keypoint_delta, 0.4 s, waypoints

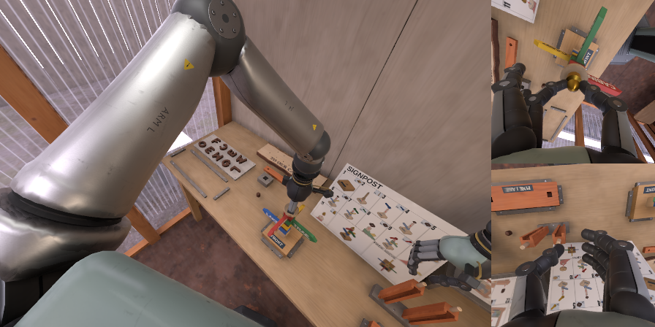R 467 544 128, -19 98 -5, -69 -9 72, 27, tips 0 -23 145, 23 21 147, 0 22 147, -23 22 147. L 165 572 342, 1 100 2, -43 2 -90, 15, tips 0 18 144, 23 -78 145, 0 -15 146, -23 -78 145. Base. Camera 834, 0 73 69, 100 0 0

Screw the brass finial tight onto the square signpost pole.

R500500499504501498498500504t500500500i500500500m500500500r500500500 L500499500498500494504500505t500504499i500500500m500496500r500500500 B500500500
